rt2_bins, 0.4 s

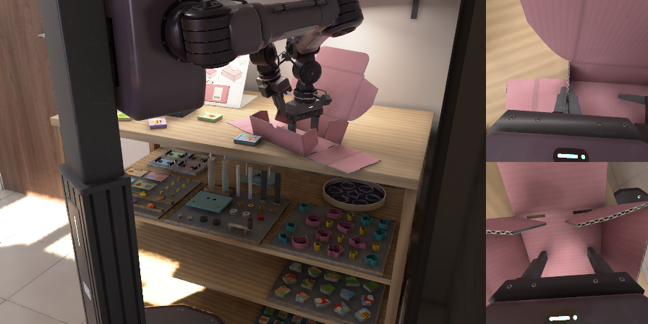R 509 -34 15, 0 0 -100, -100 -3 0, 79. L 553 115 63, 40 1 -91, 2 -100 0, 3. Base. Camera -398 -963 506, 54 74 -40, 80 -59 0

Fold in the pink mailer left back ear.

0 128 128 129 128 128 128 71 117 128 116 127 104 128 244 128 128 128
